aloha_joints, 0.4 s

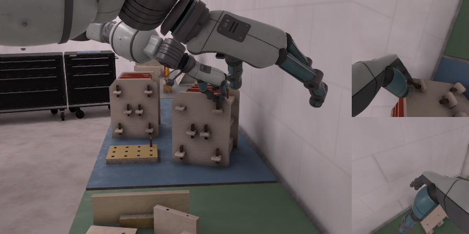R joints 117 61 -105 85 67 -40 97, 904 -433 456, 48 51 -72, 73 -69 0, 119, tips 21 -14 152, 34 129 154, 9 130 155. L joints 103 38 -103 80 34 -54 36, 948 277 281, 33 53 -78, -92 37 -14, 0, tips 21 -45 153, 25 -68 155, 9 -56 79. Torso joints 541. Base. Camera 705 -1005 565, 7 96 -26, 100 -7 -1
[1.799, 0.661, -1.797, 1.389, 0.587, -0.940, 0.626, 0.00, 0.021, -0.045, 0.153, 0.025, -0.068, 0.155, 0.009, -0.056, 0.079, 2.048, 1.066, -1.833, 1.478, 1.162, -0.693, 1.686, 1.00, 0.021, -0.014, 0.152, 0.034, 0.129, 0.154, 0.009, 0.130, 0.155, 0.541, 0.000, 0.000, 0.000]

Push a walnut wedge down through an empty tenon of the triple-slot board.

[1.801, 0.663, -1.795, 1.391, 0.590, -0.942, 0.623, 0.00, 0.024, -0.059, 0.148, 0.027, -0.052, 0.149, 0.009, -0.056, 0.079, 2.050, 1.066, -1.833, 1.479, 1.161, -0.694, 1.686, 1.00, 0.021, -0.014, 0.152, 0.034, 0.130, 0.154, 0.009, 0.130, 0.155, 0.541, 0.000, 0.000, 0.000]
